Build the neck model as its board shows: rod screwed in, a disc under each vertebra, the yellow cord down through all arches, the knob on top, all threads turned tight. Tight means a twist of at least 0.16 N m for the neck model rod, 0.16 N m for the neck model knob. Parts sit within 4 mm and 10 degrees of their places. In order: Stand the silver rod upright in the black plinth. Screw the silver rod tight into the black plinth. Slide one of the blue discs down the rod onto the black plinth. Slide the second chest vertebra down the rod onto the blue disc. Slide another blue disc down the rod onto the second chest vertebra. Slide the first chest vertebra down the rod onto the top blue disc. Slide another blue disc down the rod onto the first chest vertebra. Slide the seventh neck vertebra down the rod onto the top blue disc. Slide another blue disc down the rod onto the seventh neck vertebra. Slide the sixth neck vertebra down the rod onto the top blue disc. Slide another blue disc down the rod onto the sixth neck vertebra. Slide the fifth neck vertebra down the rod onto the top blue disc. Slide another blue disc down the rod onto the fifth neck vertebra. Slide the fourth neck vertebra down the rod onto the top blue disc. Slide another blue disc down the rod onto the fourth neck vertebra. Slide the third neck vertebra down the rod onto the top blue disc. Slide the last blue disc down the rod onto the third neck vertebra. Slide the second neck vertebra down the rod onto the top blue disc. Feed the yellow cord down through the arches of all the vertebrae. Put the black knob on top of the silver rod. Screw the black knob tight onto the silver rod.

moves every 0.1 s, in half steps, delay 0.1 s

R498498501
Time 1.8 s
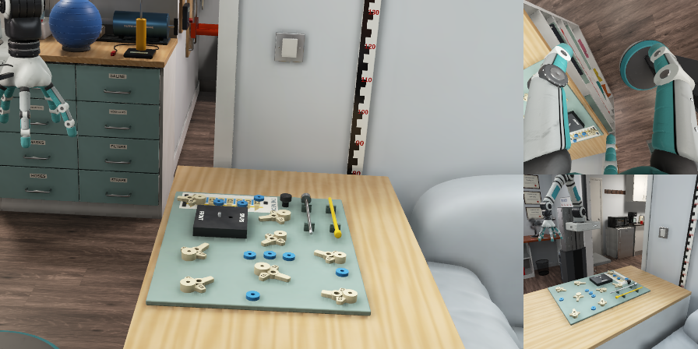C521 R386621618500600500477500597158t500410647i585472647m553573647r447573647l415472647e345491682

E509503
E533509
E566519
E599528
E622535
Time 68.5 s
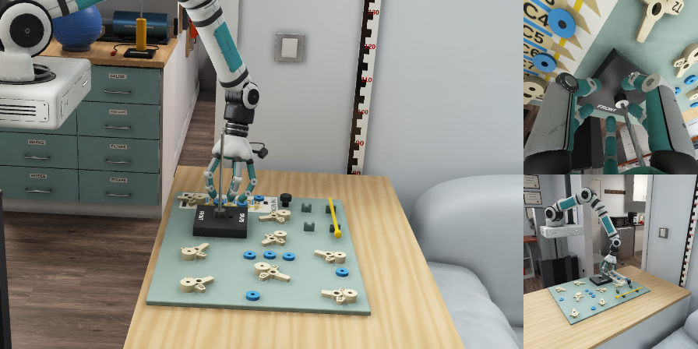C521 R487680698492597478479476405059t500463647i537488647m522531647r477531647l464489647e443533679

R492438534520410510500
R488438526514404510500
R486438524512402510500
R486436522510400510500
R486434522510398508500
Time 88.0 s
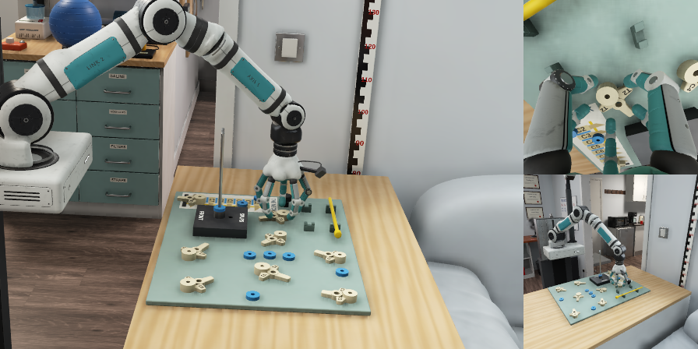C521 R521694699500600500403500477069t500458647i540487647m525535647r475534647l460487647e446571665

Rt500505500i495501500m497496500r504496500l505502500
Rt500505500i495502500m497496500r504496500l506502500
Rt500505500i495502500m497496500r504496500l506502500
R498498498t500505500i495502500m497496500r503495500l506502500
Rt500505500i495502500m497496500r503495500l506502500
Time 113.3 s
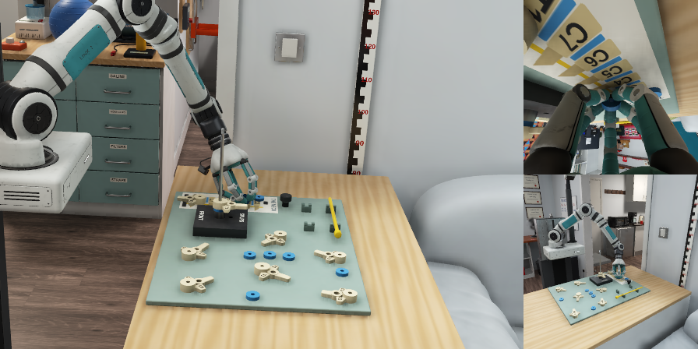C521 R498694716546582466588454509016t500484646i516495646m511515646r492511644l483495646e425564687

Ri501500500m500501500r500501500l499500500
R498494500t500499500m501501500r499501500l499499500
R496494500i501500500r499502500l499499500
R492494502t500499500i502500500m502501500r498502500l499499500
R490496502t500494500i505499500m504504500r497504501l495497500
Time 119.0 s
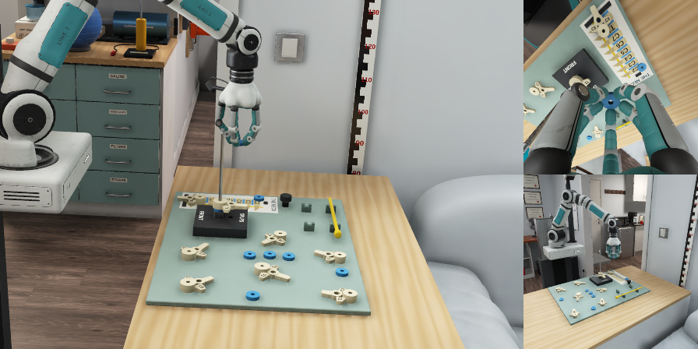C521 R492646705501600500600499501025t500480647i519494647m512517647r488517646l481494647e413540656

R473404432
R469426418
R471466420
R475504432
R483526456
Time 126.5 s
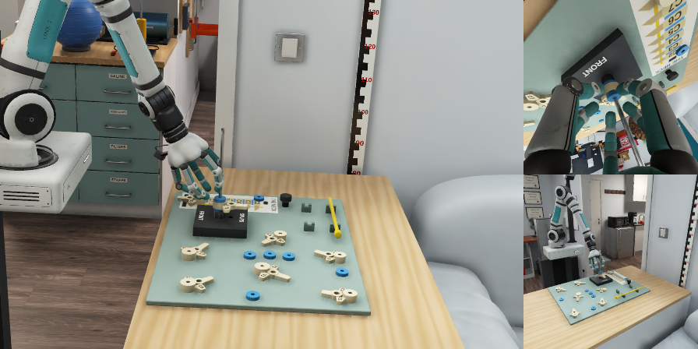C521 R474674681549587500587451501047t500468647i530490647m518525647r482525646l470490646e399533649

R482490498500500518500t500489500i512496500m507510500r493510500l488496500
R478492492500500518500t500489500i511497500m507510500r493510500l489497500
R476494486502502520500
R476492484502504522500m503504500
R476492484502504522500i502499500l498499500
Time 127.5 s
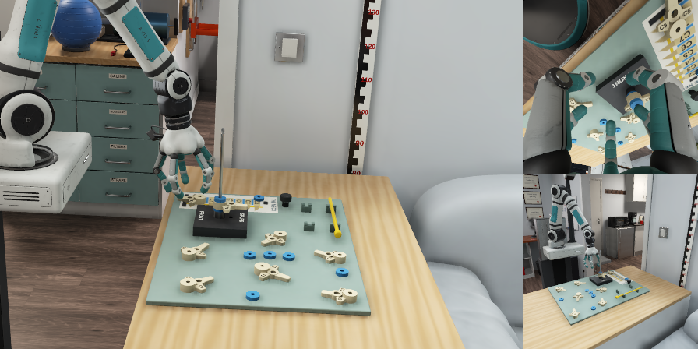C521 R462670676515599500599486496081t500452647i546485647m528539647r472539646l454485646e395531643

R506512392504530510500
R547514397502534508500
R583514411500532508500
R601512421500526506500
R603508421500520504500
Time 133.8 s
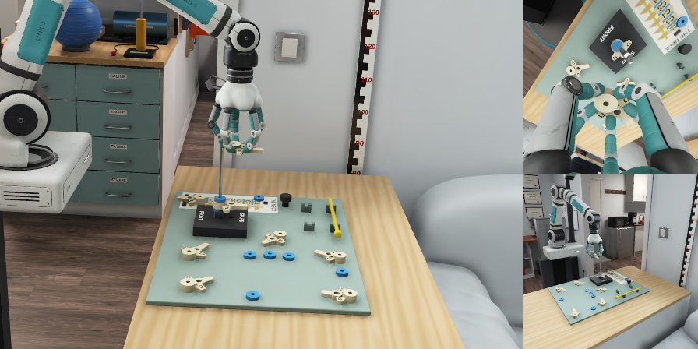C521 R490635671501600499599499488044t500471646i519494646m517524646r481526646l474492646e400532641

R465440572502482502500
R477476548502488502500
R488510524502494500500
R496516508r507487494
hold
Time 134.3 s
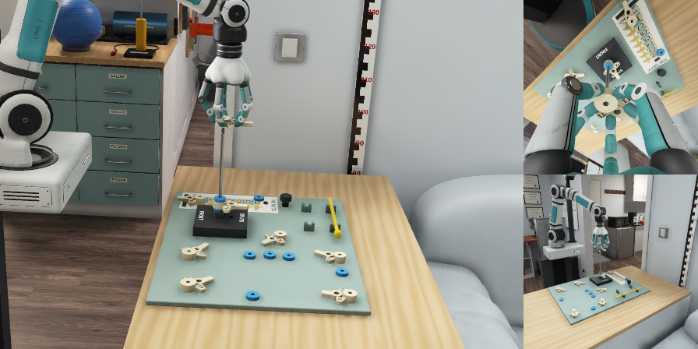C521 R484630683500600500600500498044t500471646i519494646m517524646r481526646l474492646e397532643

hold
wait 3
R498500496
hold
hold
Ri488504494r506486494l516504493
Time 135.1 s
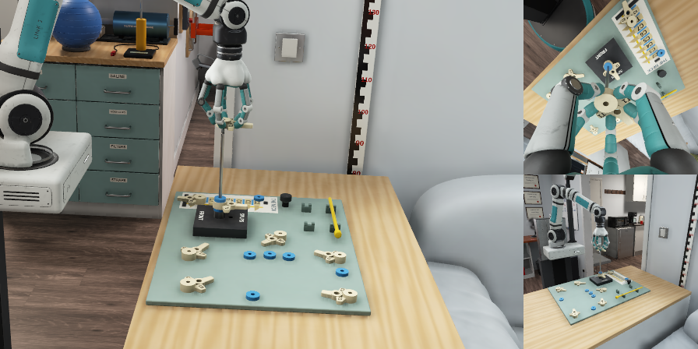C521 R485630683500600501600500497044t500471646i519494646m517524646r481526646l474492646e397532643

hold
hold
R496498498
hold
R496500498
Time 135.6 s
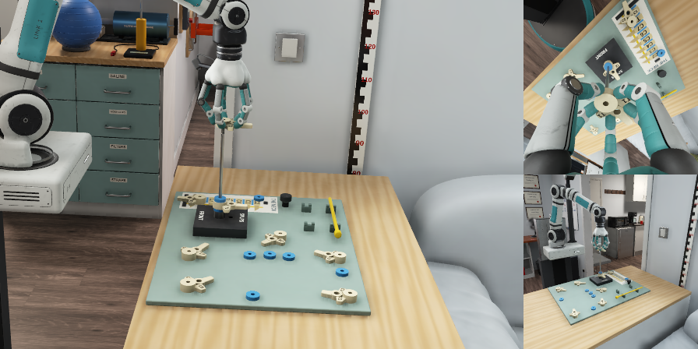C521 R484630683500600501600500498044t500471646i519493646m517524646r481526646l474491646e397532643

hold
Rm494489495
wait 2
R498500498
hold
R498502498
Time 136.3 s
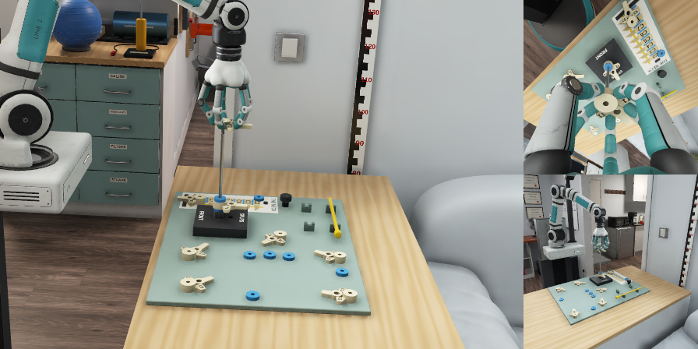C521 R484631683500600501600500497044t500471646i519493646m517524646r481526646l474491646e397532643

R498504498
R498506498
R498508498
R498510498
R498510498
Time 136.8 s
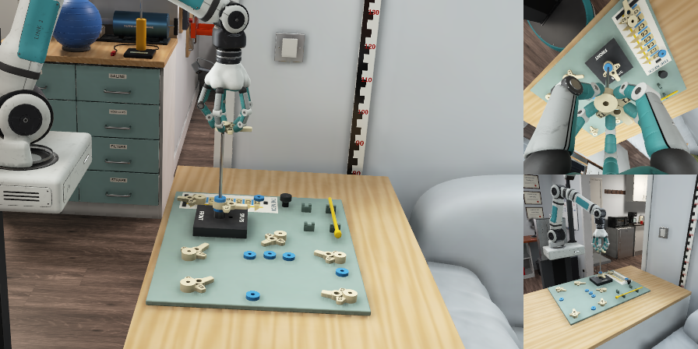C521 R484633683500600500600500498044t500471646i519493646m517524646r481526646l474491646e398532643

R498510498
R498510498
R498506498
R496504498
hold
hold
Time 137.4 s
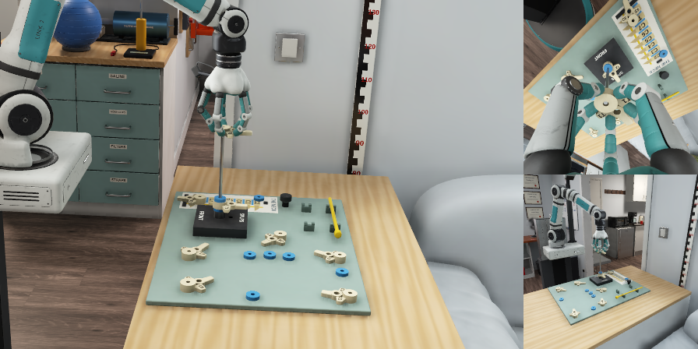C521 R484635683500600500600500498044t500471646i519493646m517524646r481526646l474491646e399532643

R498502496
R498500496
R498500496
hold
R498502496
R498504496
Ri489504495m494488495l516505492
R498500498
hold
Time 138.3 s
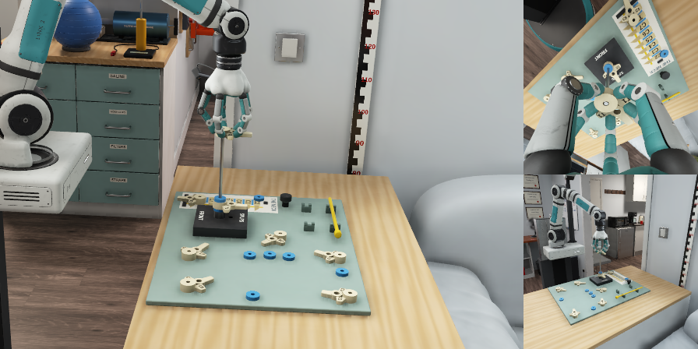C521 R484636682500600501600500497044t500471646i520493647m517523646r481526646l474492646e399532643

hold
Rt500496499i491503496m502502499r498502499l510503496
hold
Rt500496499m501503500
Rt500495500m502502500r497502500
Rt500493501m502503500r496503501
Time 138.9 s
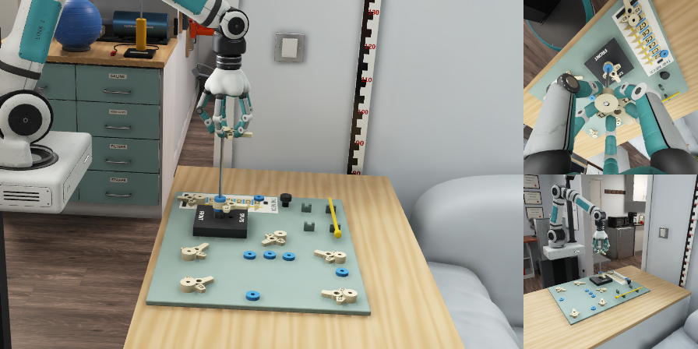C521 R484636682500600501600500497051t500467645i520494647m519526645r479528645l474492646e399532643

Rt500492501i493501497r496504501l507501497
hold
hold
hold
hold
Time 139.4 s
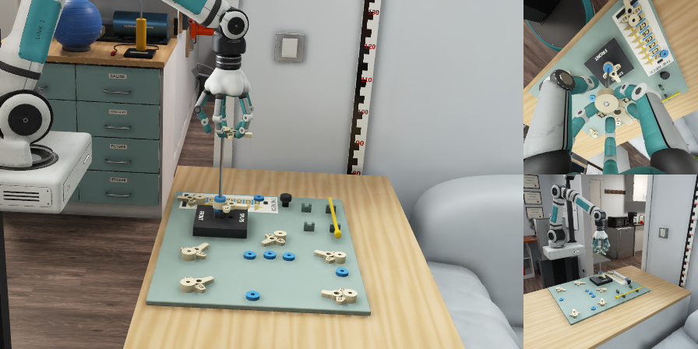C521 R484636682500600501600500497062t500459646i520494647m521529645r475532646l474492646e399532643

R498510498500498496500
R496522498500498488500
R494530498500500476500
R494534496498500466500
R492536496499500460500
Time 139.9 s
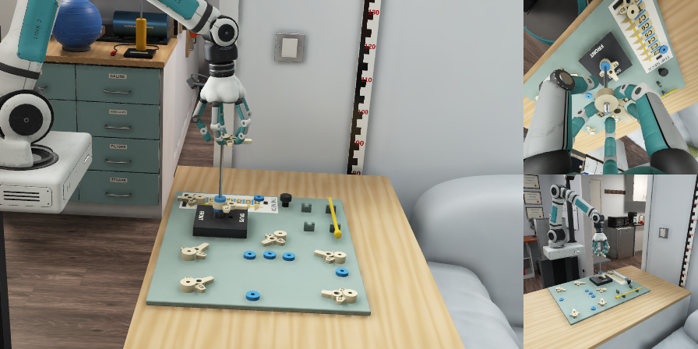C521 R484642682516599500599484498062t500458646i520494647m521529645r475532646l474492646e394531642

R492534498499500458500
R492532498501500460500
R494530498501498464500
R494526498500498470500
R496522498500500474500
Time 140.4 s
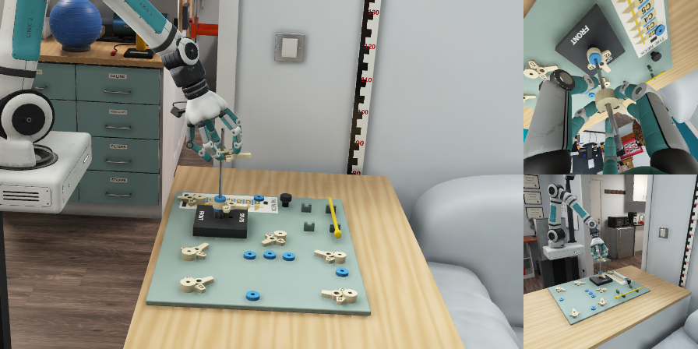C521 R483650682546589500589454499063t500458646i521494647m521529645r475532646l474491646e388530640

R498522496500500478500
R498526498500500480500
R498542500500500486500
R500562500
R502574498
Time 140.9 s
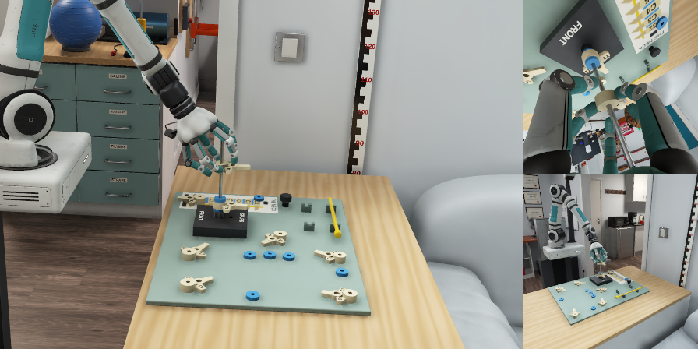C521 R483661683560580500580440499063t500458646i521494647m521529645r475532646l474492646e394531645

R502578498
R500562498
R500540498
R500518498
hold
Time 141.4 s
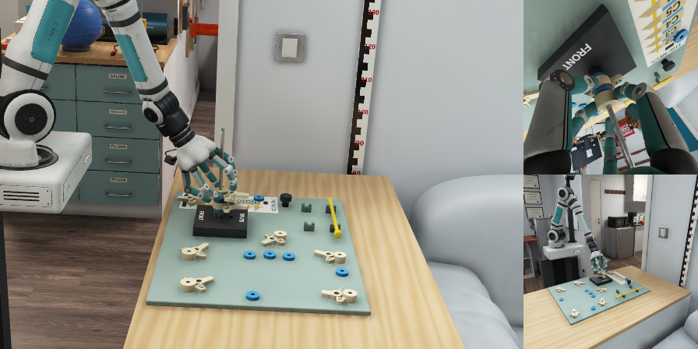C521 R483675682560580500580440499063t500458646i520494647m521529645r475532646l474492646e406536654

hold
hold
Rt500494501i503499500m501501501r502498500l497499500
hold
Rt500495500
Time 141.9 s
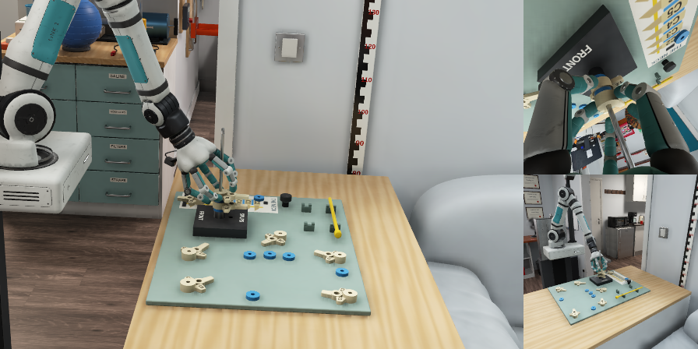C521 R483675683560580500580440499064t500456646i521493647m521529646r476532646l473491646e406536654

Ri503499500l497499500
Ri503499500
Rt500499500m501501500r500501500l497499500
Ri503499499l496499500
Rl496499500
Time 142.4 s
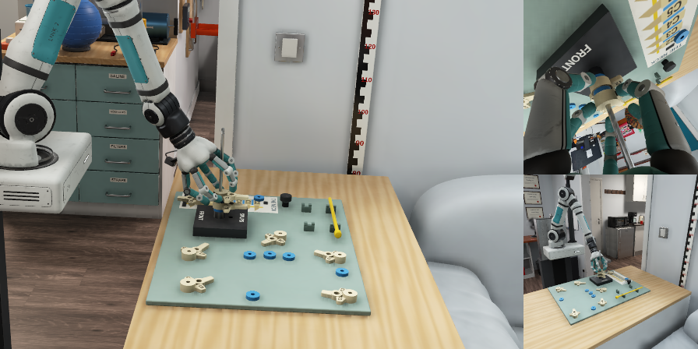C521 R483675683560580500580440499066t500452646i525492647m522530646r477531646l469490646e406536654

Ri503499499l495499500
hold
Ri503499500
Rt500499500i504499500
R496498498t500501501i507498501m499500501l500500501
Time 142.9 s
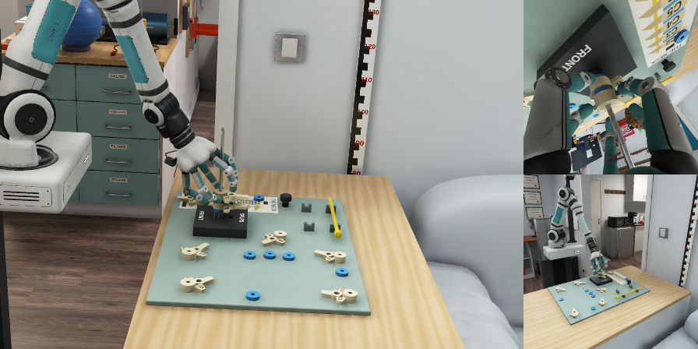C521 R483675683560580500580440499067t500452646i529491646m523531646r477531646l464489646e406536654

R490496496500500508500t500504500m499500500r501499500
R482492496500500516500t500508500
R478488496500500520500t500505500
R476488498500500520500t500505500
R478490498500500518500t500504500
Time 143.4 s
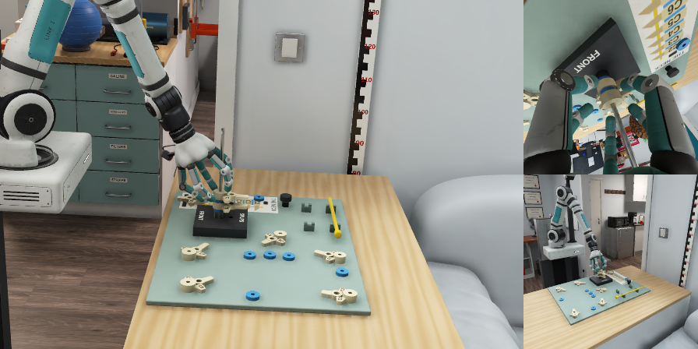C521 R479674682549587499587451499062t500458646i535489647m522531646r478530646l464489647e402534650

R478492496500500518500t500502499i497501499m498496499r502497499l504501498
R478492494500500518500t500501500i501500500m501500500r500500501l500500499
R478492494500500518500i500500499m500499500r500500501l501500500
R478492496500500518500t500504500i496501499m497496499r503497499l505501499
R478492496502498520500t500508498i490503497m494492497r506492497l510503497
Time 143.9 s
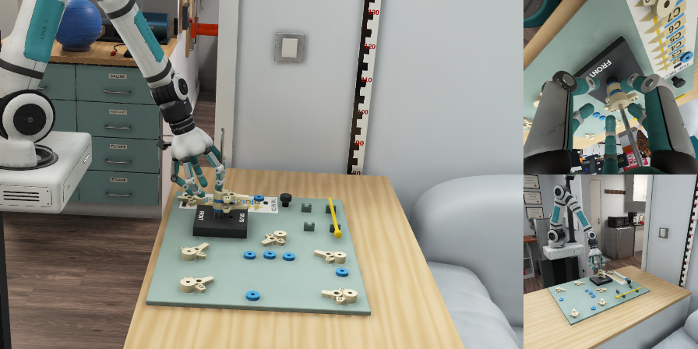C521 R473672681535594499594465499058t500461646i534489646m521529646r479529647l466489646e399533647

R478492496502498520500t500501501i502499501m501501501r499501500l498499501
R478492494500500518500t500498501m503504501l495498501
R476490494500500518500r496505502
R470492478500498518500
R457500435500496520500
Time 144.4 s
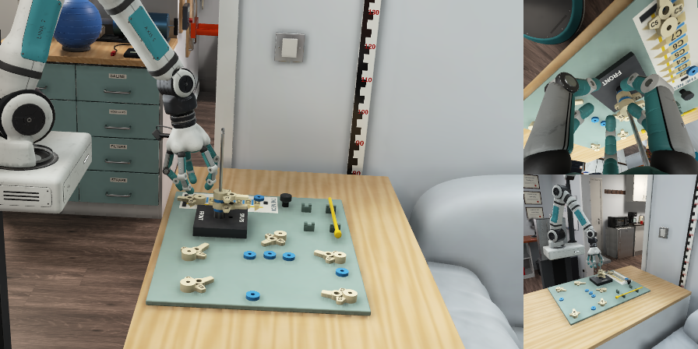C521 R467670680520598500598480500058t500463647i535489647m522530646r478530647l465488646e397532646

R463508399500494518500
R502514386500494514500
R547516395498492510500
R589516413498492508500
R613514432498494508500
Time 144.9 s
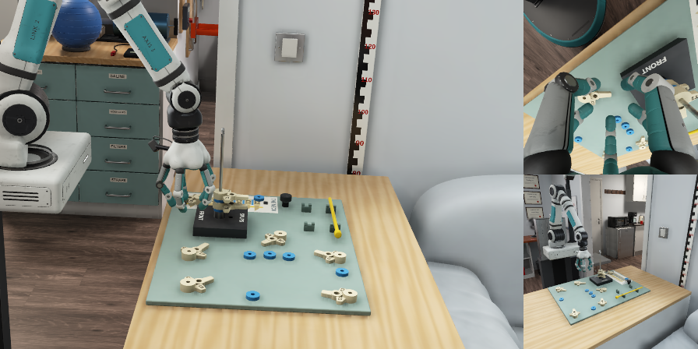C521 R471674653506600501600494506059t500462647i536488647m522530646r478530647l464488646e403533639

R623514446498494506500
R621518454498494504500
R611532460498496504500
R586544469498496502500
R546546485
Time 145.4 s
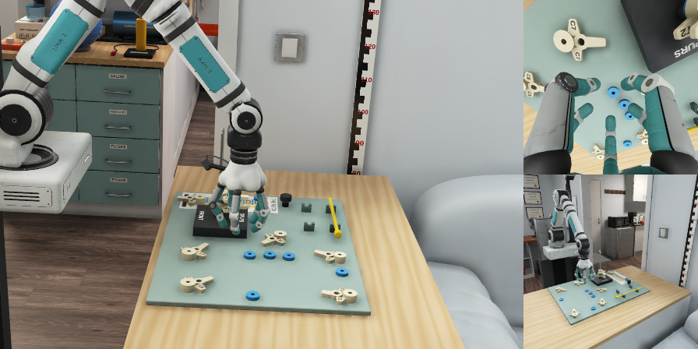C521 R499680642500600500599500510059t500462647i536488647m522530646r478530647l464488646e425543637

R514536494
R502518498500500498500
hold
hold
hold
R496512500t500503500i497501500m499498500r502497500l502501500
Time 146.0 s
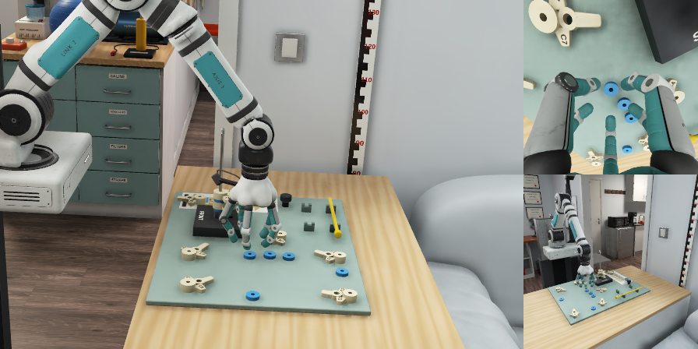C521 R503686641500600500599500511059t500462647i536488647m522530646r478530647l464488646e433549637

R496526500t500505500i495502500m497497500r503496500l504502500
R498536498t500505500i495502500m497497500r503496500
R498534498t500505500i495502500m497497500r503496500l504501500
R498526498t500505500i495502500m498496500r503496500l504501500
R498518498t500505500i495502500m498496500r503496500l504501500
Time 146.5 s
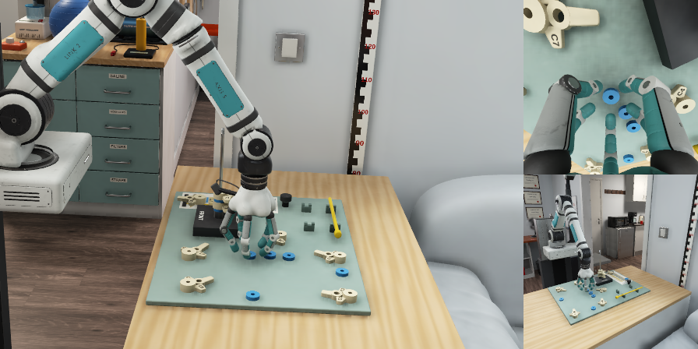C521 R503694641500600500599500511048t500468647i530490647m519527646r481525647l469490646e438553637

Rt500505500i495502500m498496500r503496500l504501500
Rt500505500i494501500m497496500r503495500l504501500
Rt500505500i495501500r503496500l504501500
Rt500505500i494501500m497496500r504495500l504502500
Rt500505500i495502500m497496500r504495500l504502500
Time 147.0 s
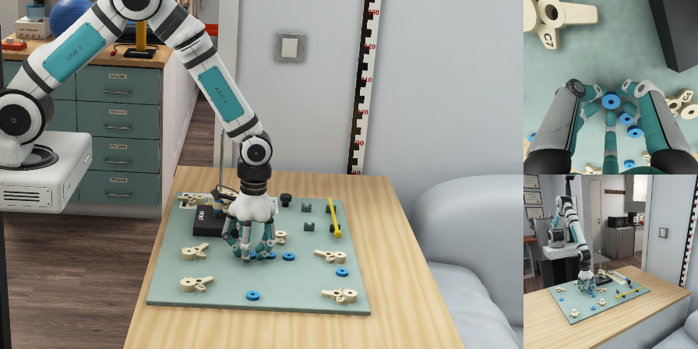C521 R503696641500600500599500511034t500476647i523492647m516521646r485520647l474491646e439553637

Rt500505500i495502500l504502500
Rt500505500i495502500m497496500r504495500l504501500
Rt500500499i499500499m497496500r501499499l505501500
Rt500500499m499500500l505501500
Ri500500499l505501500
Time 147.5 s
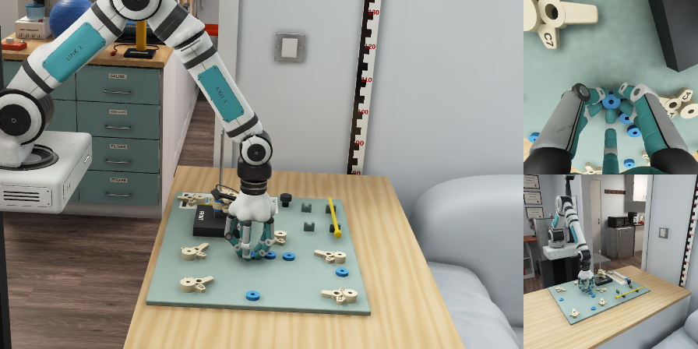C521 R503695641500600500599500511025t500480647i519494648m513518647r488516648l479493647e438553637

Ri498501499m499498499r502498499l500500499
Rt500502499i497501499m498497499l500500499
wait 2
R498486498
R498468500
R496442500l501501500
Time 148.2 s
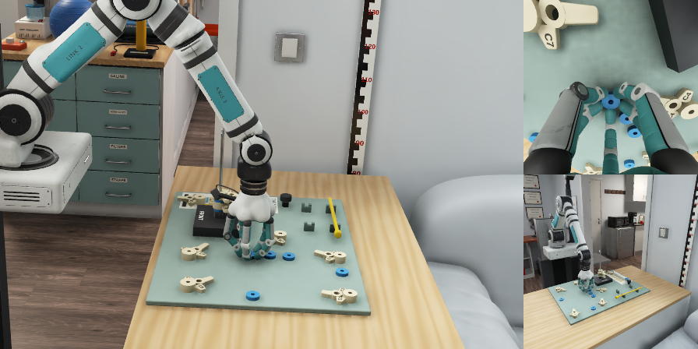C521 R503694641500600500599500511025t500480647i519493647m513517647r488516647l481493646e437552637

R494418504
R488400518500502500500
R482390534
R477388542500504500500
R475390544
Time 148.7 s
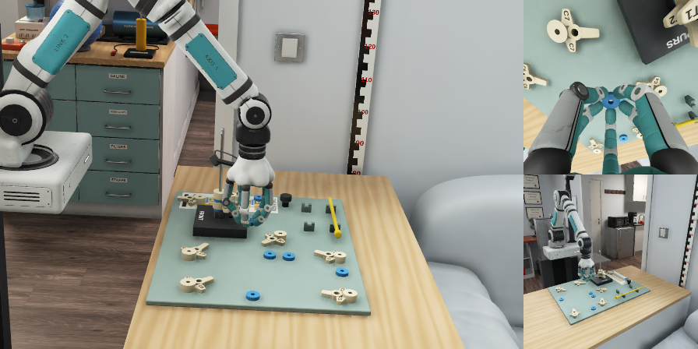C521 R500670647501600500599499510025t500480647i519493647m513517647r488516647l481494647e420540639

R475392548500504502500
R473392550502504502500
R471396554502504502500
R467400560500504500500
R463412571500506500500
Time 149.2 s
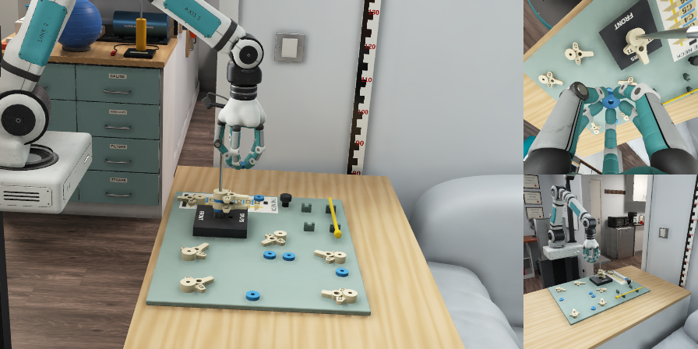C521 R493641661500600500600500506025t500480647i519493647m513517647r488516647l481494647e402533640

R459426577500506500500
R459450575502506502500
R465474566502504502500
R477502540
R490518518500502500500
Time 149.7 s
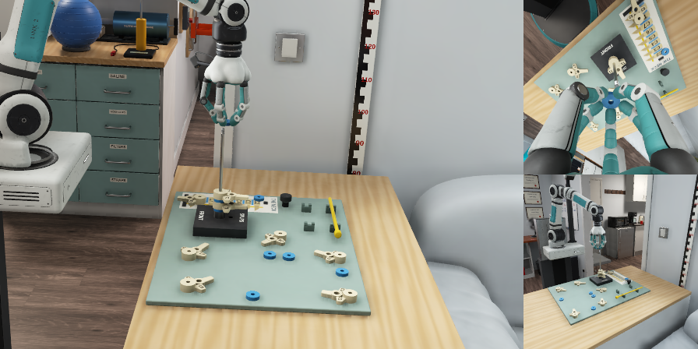C521 R483627680500600500600500502025t500480647i519493647m513517647r488516647l481494647e395531641

R496518504
R498506500502500500500
hold
hold
hold
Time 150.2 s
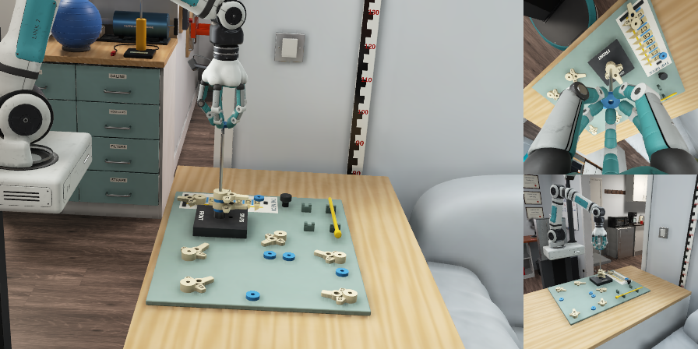C521 R483630682500600500600500501025t500480647i519493647m513517647r488516647l481494647e396531642

R498500498
hold
R498504498
R498506498
R498508498
R496510498
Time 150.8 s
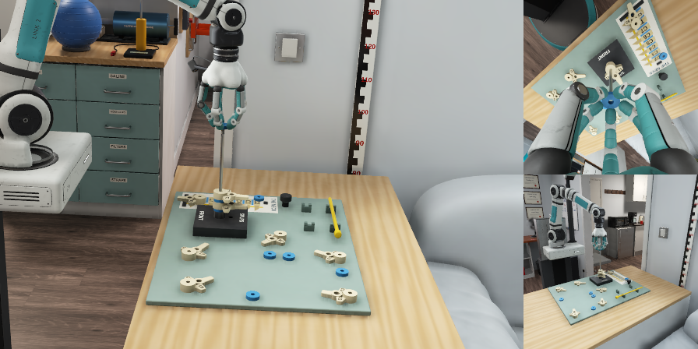C521 R483632682500600500600500501025t500480647i519493647m513517647r488516647l481494647e396532642

R496510498
R498510498
R498510498
R498508498
R498506498
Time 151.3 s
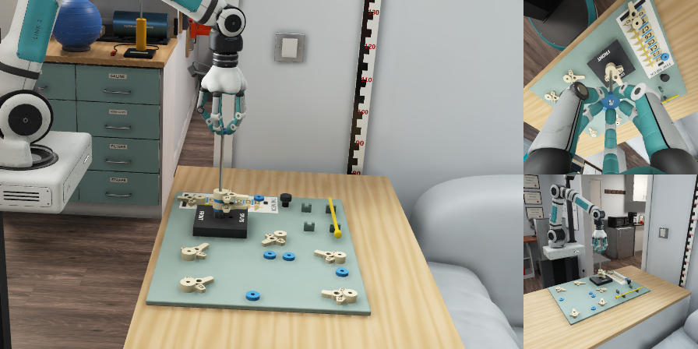C521 R482635682500600500600500501025t500480647i519493647m513517647r488516647l481494647e397532643

hold
hold
hold
R500500496
hold
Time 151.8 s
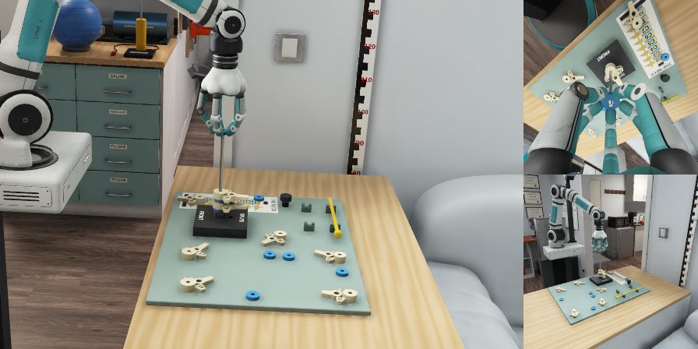C521 R482635682500600500600500501025t500480647i519493647m512517647r488516647l481494647e397532643

hold
hold
R498500498
R498502498
hold
hold
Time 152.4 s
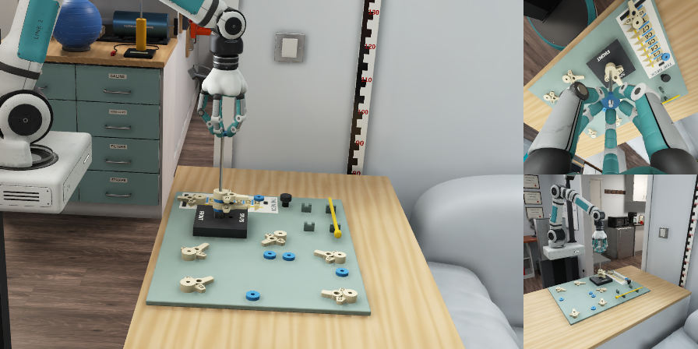C521 R483636682500600500600500501025t500480647i519493647m512517647r488516647l480494647e398532643

hold
Rt500501500i501500500m500501500r500501500l499500500
hold
hold
Rm501500500r499500500
Rr499500500
